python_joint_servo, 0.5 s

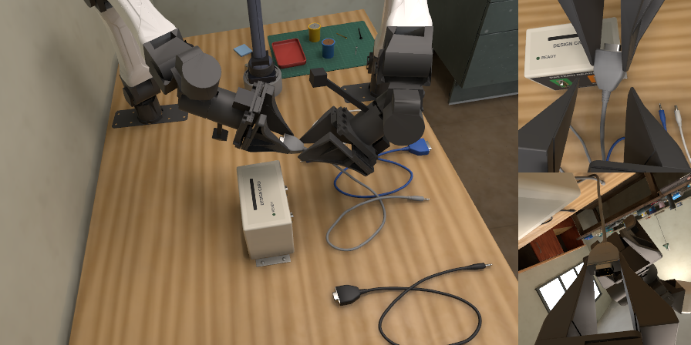R joints 34 5 112 4 51 -7, 372 37 166, 19 90 -40, -93 30 22, 30. L joints 13 10 106 48 45 95, 379 72 158, 4 -73 -68, -96 16 -22, 54. Camera 906 24 709, -65 -5 -76, 4 99 -10
right.servo_j([0.595, 0.091, 1.948, 0.069, 0.885, -0.115])
right.gripper.move(0.030)
left.servo_j([0.226, 0.170, 1.846, 0.836, 0.788, 1.659])
left.gripper.move(0.054)

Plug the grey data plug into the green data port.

right.servo_j([0.559, 0.104, 2.052, -0.157, 0.867, 0.303])
right.gripper.move(0.020)
left.servo_j([0.237, 0.037, 2.064, 0.460, 0.777, 1.705])
left.gripper.move(0.046)
